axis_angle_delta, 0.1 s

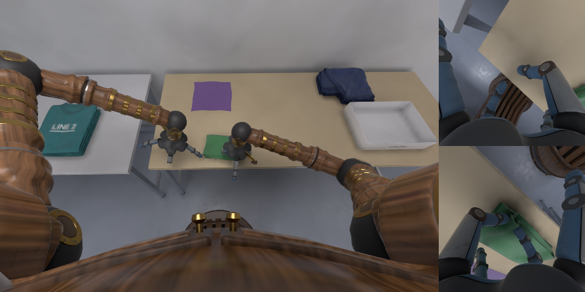R 502 -101 831, 11 0 -99, 10 99 1, 23, tips 0 -23 174, 131 0 169, 0 19 173, -126 0 173. L 500 229 890, 2 28 -96, 100 -8 -1, 40, tips 0 30 179, 145 0 158, 0 -30 179, -146 0 158. Base. Camera 101 -2 1704, 47 -1 -88, -3 -100 0

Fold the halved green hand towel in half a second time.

right position: 0.0 0.3 0.0; rotation: 0.55 -0.81 0.19 0.1; gripper: 1.9; thumb: 0.0 0.1 0.0; index: -0.7 0.0 0.4; middle: 0.0 -0.1 0.0; ring: -0.4 0.0 -0.3
left position: 0.0 0.0 0.0; rotation: -0.96 -0.25 0.10 0.1; thumb: 0.0 0.0 0.0; index: 0.0 0.0 0.0; middle: 0.0 0.0 0.0; ring: 0.0 0.0 0.0
base: 0.0 0.0 0.0
